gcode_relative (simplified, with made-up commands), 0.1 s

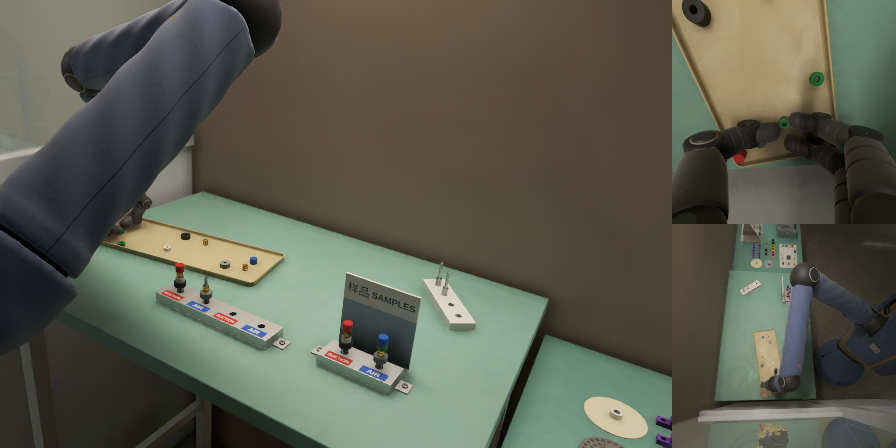R 760 -370 12, 0 -1 -100, -58 81 -1, 5, tips 0 -15 158, 15 14 160, -15 11 159. Base. Camera -394 -479 501, 88 -30 -37, -28 -95 9

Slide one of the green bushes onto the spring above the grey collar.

G91 G1 X-7.5 Y-2.3 Z8.1 A0.0 B0.0 C0.0 S0.0
